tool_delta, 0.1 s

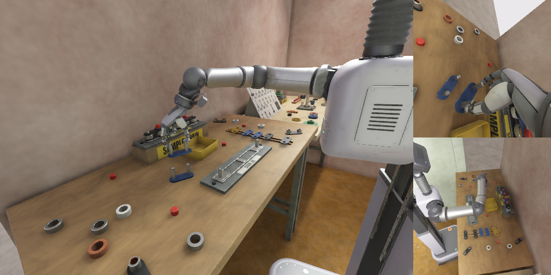R -109 231 546, 12 99 2, -97 12 -22, 39, tips 13 4 105, 13 73 105, 5 38 53, -9 37 47. Base. Camera 340, -2 38 93, 100 6 0

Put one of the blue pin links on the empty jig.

R500500499500500500485t500514500i500486500m500500500r500500500 B486457500
